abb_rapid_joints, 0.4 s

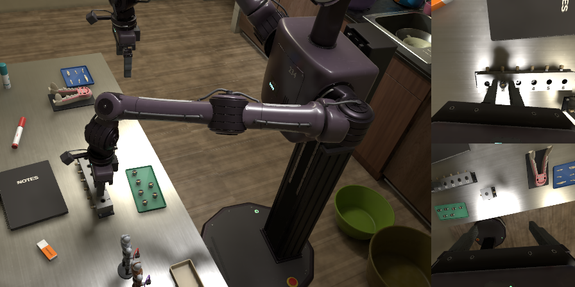R joints 138 32 -135 86 -78 40 132, 535 -261 265, 0 0 -100, 0 -100 0, 110. L joints 91 -14 -128 23 -70 34 135, 657 30 46, 6 -2 -100, 2 -100 2, 23. Torso joints 697. Camera 746 836 1002, -34 -65 -68, -93 33 15
T_ROB_R: MoveAbsJ [138.5,32.1,-135.2,86.4,-78.4,40.1,132.1], vmax, fine, tool0;
T_ROB_R: g_MoveTo 110.0;
T_ROB_L: MoveAbsJ [91.0,-13.6,-128.3,22.5,-69.6,33.7,134.8], vmax, fine, tool0;
T_ROB_L: g_MoveTo 22.8;
Set_torso [696.9];

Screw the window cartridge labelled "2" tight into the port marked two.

T_ROB_L: MoveAbsJ [91.4,-11.9,-125.0,24.9,-70.0,30.4,134.7], vmax, fine, tool0;
T_ROB_L: g_MoveTo 0.0;
